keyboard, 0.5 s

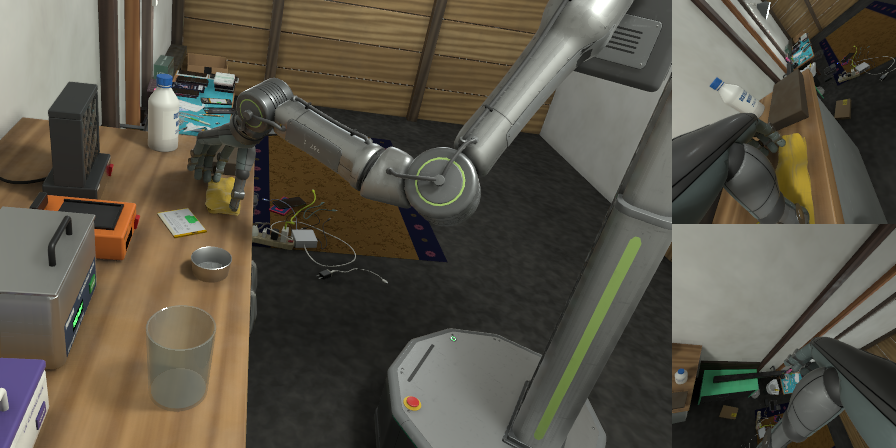R 52 -360 1466, 0 100 0, -87 0 50, 114, tips 18 -13 147, 25 124 148, 5 125 149, -15 125 145, -33 123 122. L -131 546 1025, -13 99 -6, 51 1 -86, 95, tips 18 1 148, 25 -113 149, 5 -112 149, -15 -113 145, -33 -114 127. Camera 1365, 8 50 86, 99 -17 0

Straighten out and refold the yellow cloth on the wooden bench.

L> d1 r12 s2 x1
